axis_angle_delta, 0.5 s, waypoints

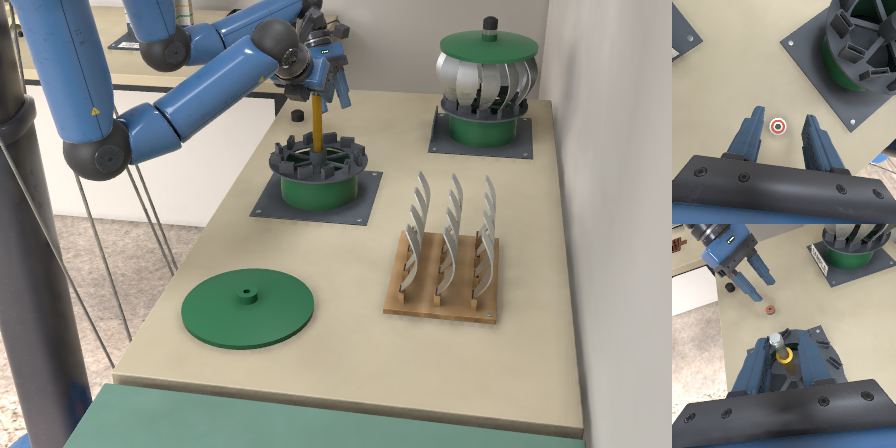R 428 124 207, 29 71 -64, 93 -38 0, 34. L 461 325 102, 24 -44 -86, -87 -50 1, 46. Base. Camera 424 -1307 750, 2 87 -50, 100 -3 -1

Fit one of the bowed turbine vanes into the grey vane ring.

right position: -0.6 -2.0 2.0; rotation: -0.61 -0.52 -0.60 0.1; gripper: 1.3
left position: -0.1 0.0 0.0; rotation: -0.18 -0.98 0.12 0.4
base: 0.0 0.0 0.0
